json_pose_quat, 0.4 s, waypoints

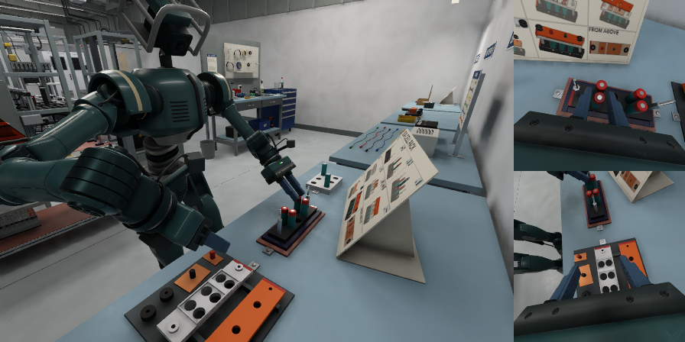R 476 -381 159, 10 64 -76, 99 -16 0, 72. L 531 -18 86, 73 -12 -67, -17 -99 0, 28. Base. Camera 714 -645 428, -42 82 -38, 89 46 1
{"right": {"position": [0.476, -0.381, 0.159], "rotation": [0.225, -0.714, -0.609, -0.260], "gripper": 0.072}, "left": {"position": [0.531, -0.018, 0.086], "rotation": [0.033, 0.910, -0.078, 0.406], "gripper": 0.028}, "base": [0.000, 0.000, 0.000]}

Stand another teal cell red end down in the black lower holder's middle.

{"left": {"position": [0.539, 0.034, 0.130], "rotation": [0.031, 0.912, -0.079, 0.402], "gripper": 0.036}}
